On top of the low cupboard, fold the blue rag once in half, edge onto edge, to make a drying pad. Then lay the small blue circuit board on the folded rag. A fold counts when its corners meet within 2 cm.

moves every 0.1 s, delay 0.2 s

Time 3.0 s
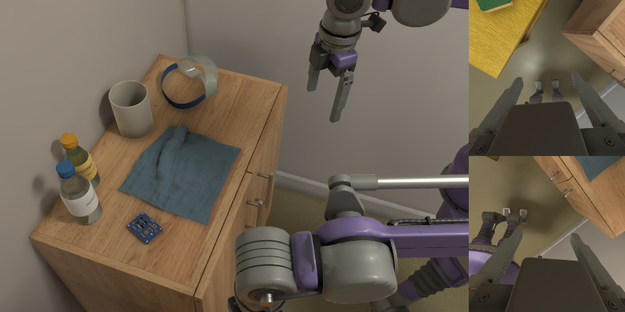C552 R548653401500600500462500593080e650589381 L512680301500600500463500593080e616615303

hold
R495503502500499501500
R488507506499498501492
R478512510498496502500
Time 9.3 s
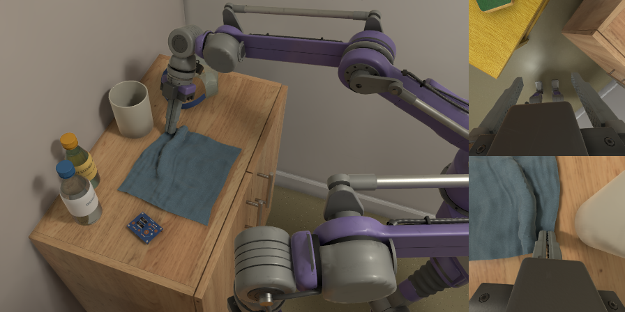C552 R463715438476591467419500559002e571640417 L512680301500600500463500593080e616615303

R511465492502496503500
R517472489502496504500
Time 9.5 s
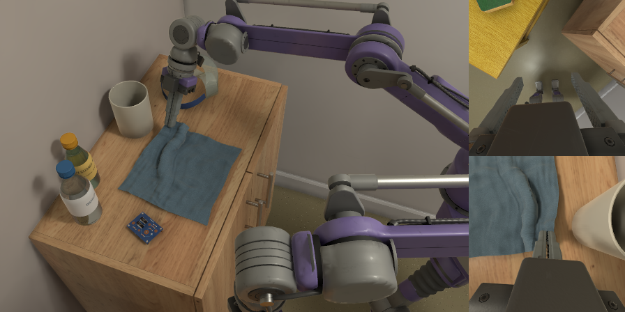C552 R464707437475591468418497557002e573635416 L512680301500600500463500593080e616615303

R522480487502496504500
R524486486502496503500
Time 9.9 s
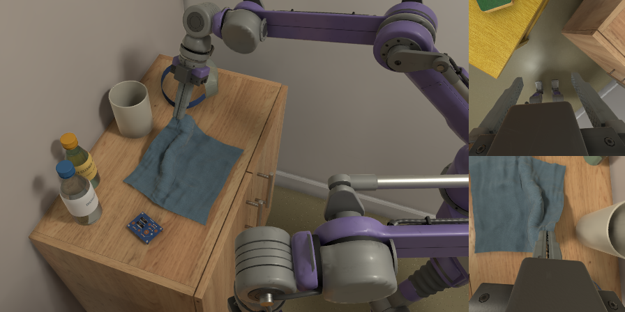C552 R472696432472591470415491552002e581620410 L512680301500600500463500593080e616615303

R520498490501498501500
R518499492501498501500
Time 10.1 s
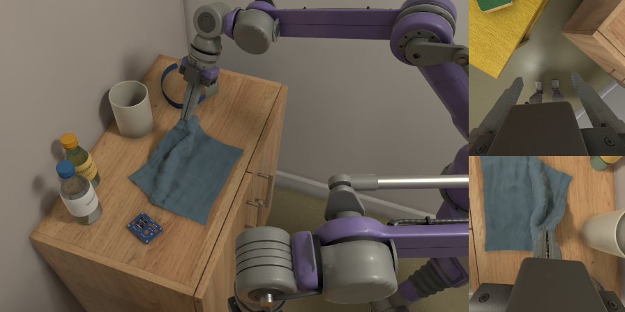C552 R476694430471591470414488550002e586614407 L512680301500600500463500593080e616615303

R515500494501498501500
R508501497
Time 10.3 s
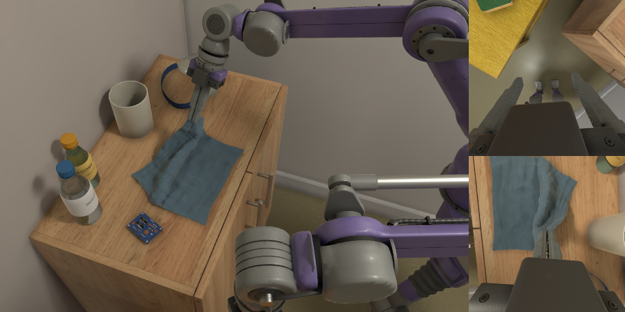C552 R480694428470591470414487549002e590610405 L512680301500600500463500593080e616615303

R502500499
hold
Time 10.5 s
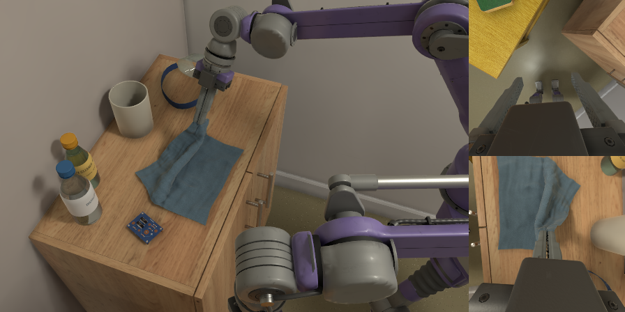C552 R484694426469591471413486547002e593607403 L512680301500600500463500593080e616615303

hold
hold
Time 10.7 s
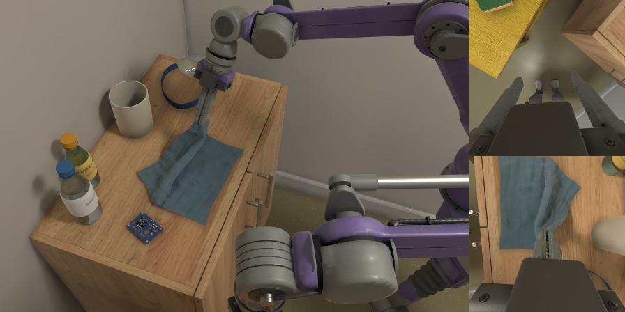C552 R484694426470591471413486547002e593607403 L512680301500600500463500593080e616615303

R506504499500498502500
R513508499501496504500
R516509499502495504500
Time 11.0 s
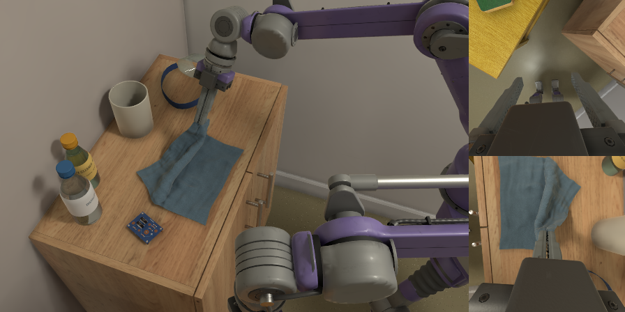C552 R484694426470591471413486547002e593607403 L512680301500600500463500593080e616615303

R517510498502495504500
R519514497502497505500
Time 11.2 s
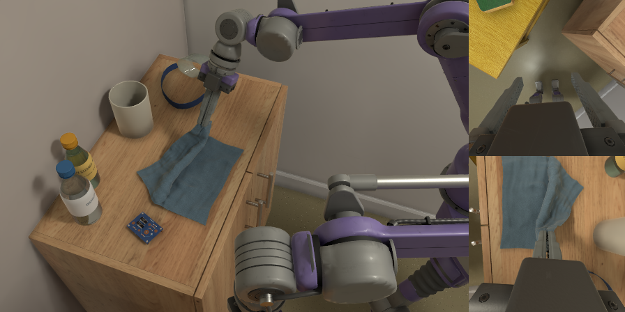C552 R487696426468590470412483544002e595605402 L512680301500600500463500593080e616615303

R520516496502499505500
R521518495502500505500
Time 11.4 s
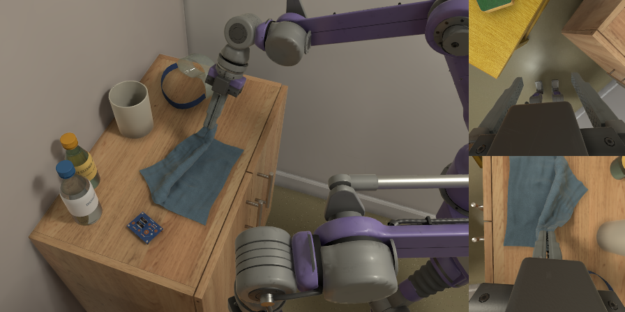C552 R491698425466589471411480541002e597604402 L512680301500600500463500593080e616615303

R521520495502500504500
R522523495500500500500
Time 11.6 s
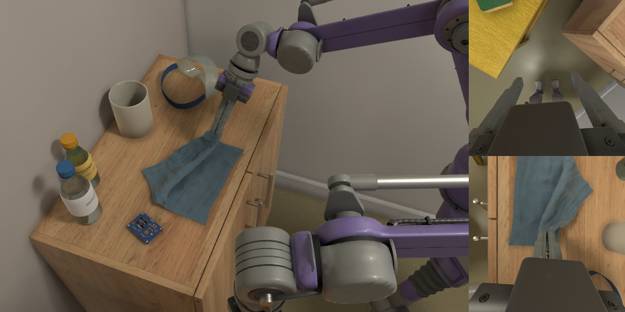C552 R494700424463589471411476540002e600602400 L512680301500600500463500593080e616615303

R523526494498499496500
R518524495497499492500
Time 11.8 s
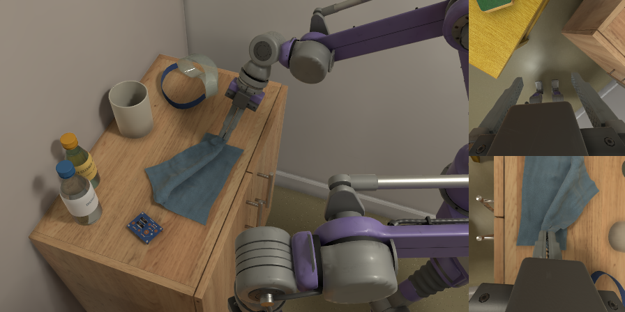C552 R500706423459587473413471539002e602600399 L512680301500600500463500593080e616615303

R511519497496500489500
R506513498496500490500
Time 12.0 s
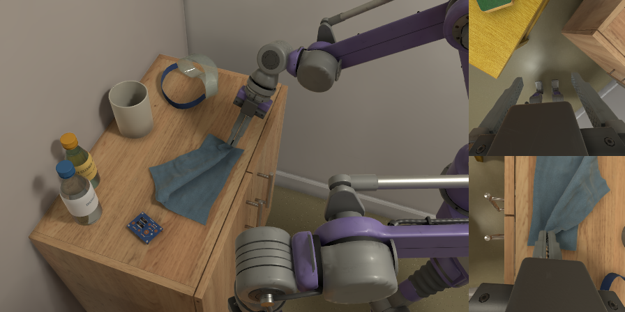C552 R505711421462588472412474539002e602601400 L512680301500600500463500593080e616615303

R503508499497500493500
R502503500499500496500
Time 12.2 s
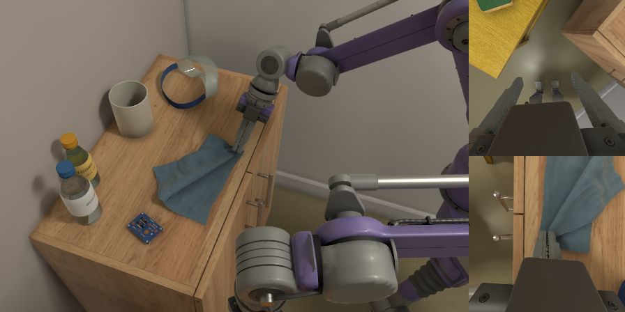C552 R507716421469590469410482540002e599602401 L512680301500600500463500593080e616615303

hold
R500500500
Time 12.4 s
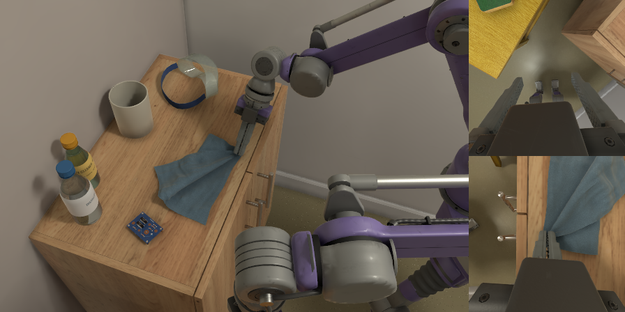C552 R508718420473590467409488540002e597604402 L512680301500600500463500593080e616614303

hold
R500500500500500500522
